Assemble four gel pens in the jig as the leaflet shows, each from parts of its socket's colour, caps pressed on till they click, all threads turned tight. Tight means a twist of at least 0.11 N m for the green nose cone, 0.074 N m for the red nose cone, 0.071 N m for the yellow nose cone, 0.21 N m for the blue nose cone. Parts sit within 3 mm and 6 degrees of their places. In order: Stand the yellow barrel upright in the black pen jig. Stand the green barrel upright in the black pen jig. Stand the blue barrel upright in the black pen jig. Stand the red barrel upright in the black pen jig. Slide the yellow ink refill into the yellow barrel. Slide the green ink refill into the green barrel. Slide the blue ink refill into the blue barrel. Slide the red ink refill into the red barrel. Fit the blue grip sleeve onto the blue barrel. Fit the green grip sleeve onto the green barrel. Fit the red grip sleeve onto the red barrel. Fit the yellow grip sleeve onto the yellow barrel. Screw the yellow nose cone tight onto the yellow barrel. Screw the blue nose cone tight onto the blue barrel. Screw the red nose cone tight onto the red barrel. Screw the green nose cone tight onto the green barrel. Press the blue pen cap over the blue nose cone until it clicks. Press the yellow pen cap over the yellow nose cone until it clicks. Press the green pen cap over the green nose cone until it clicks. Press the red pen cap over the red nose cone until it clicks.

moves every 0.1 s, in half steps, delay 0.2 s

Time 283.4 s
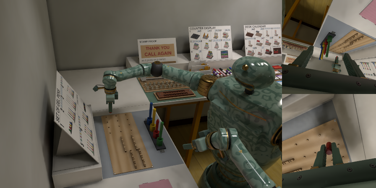C532 R468710534499600500494499600015e534653565 L564680437467570563412500453080e621666347

R593460447498556498500
R593460447498554498500
R593460447499554496500
R593458447501556496500
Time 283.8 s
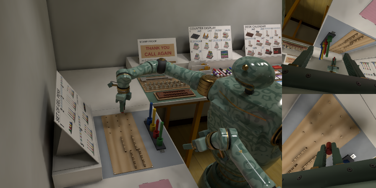C532 R486701524498600500533500595015e540651573 L564680437467570563412500453080e621666347

R593458447500556498500
R593460445498554498500
R593460445498554498500
R591460447500556498500
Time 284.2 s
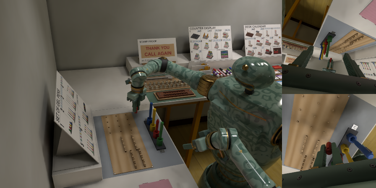C532 R506693513499600501567500574015e542650575 L564680437467570563412500453080e621666347

R589462449500554498500
R578478455498546498500e478486470
R562498465498534498500
R536518479498520498500
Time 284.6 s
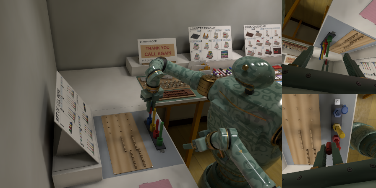C532 R524685502498600501590501543015e538649570 L564680437467570563412500453080e621666347

R513530492
R502522498
hold
R502500500
